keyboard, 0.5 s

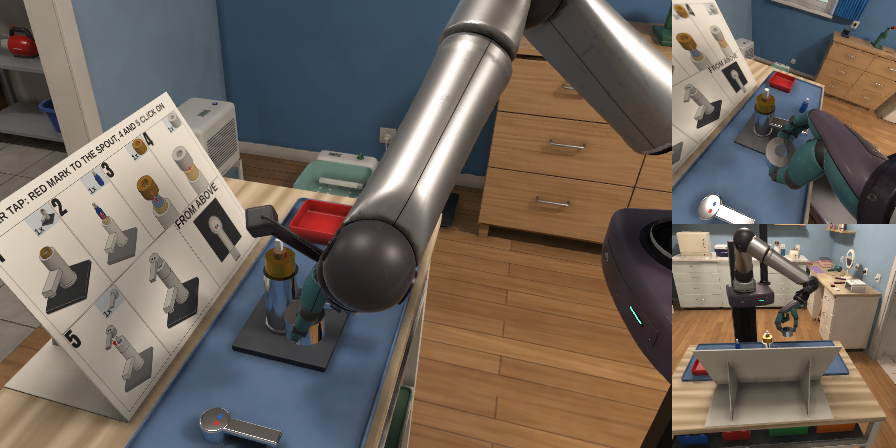R -34 478 514, -39 91 12, 28 0 96, 41, tips 15 17 124, 24 73 125, 6 74 125, -10 43 56, -22 42 51. Base. Camera 614, 0 56 83, 100 0 0

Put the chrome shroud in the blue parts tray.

> d8 f76 s23 x14
